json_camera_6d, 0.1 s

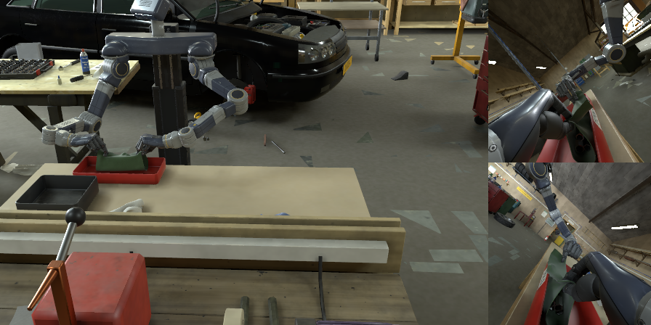R -609 -40 2082, 65 72 26, 76 -57 -32, 0, tips 14 41 125, 22 53 126, 5 51 127, -10 43 56, -22 42 51. L -454 -38 2074, -63 69 35, 77 60 21, 0, tips 9 -43 124, 17 -52 126, 7 -45 63, -10 -43 56, -22 -42 51. Base. Camera 1744, -1 -90 -43
{"right": {"position": [-0.609, -0.040, 2.082], "rotation": [0.079, -0.401, 0.913, 0.758, -0.570, -0.316], "gripper": 0.000, "thumb": [0.014, 0.041, 0.125], "index": [0.022, 0.053, 0.126], "middle": [0.005, 0.051, 0.127], "ring": [-0.010, 0.043, 0.056], "little": [-0.022, 0.042, 0.051]}, "left": {"position": [-0.454, -0.038, 2.074], "rotation": [0.063, -0.399, 0.915, 0.771, 0.602, 0.209], "gripper": 0.000, "thumb": [0.009, -0.043, 0.124], "index": [0.017, -0.052, 0.126], "middle": [0.007, -0.045, 0.063], "ring": [-0.010, -0.043, 0.056], "little": [-0.022, -0.042, 0.051]}, "base": [0.000, 0.000, 0.000]}

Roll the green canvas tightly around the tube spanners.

{"right": {"position": [-0.610, -0.037, 2.079], "rotation": [0.079, -0.400, 0.913, 0.759, -0.570, -0.316], "gripper": 0.000, "thumb": [0.019, 0.072, 0.110], "index": [0.020, 0.036, 0.119], "middle": [0.005, 0.034, 0.117], "ring": [-0.010, 0.043, 0.056], "little": [-0.021, 0.042, 0.051]}, "left": {"position": [-0.454, -0.035, 2.071], "rotation": [0.063, -0.399, 0.915, 0.771, 0.602, 0.209], "gripper": 0.000, "thumb": [0.018, -0.071, 0.111], "index": [0.023, -0.023, 0.111], "middle": [0.007, -0.044, 0.063], "ring": [-0.010, -0.043, 0.057], "little": [-0.022, -0.042, 0.052]}, "base": [0.000, 0.000, 0.000]}
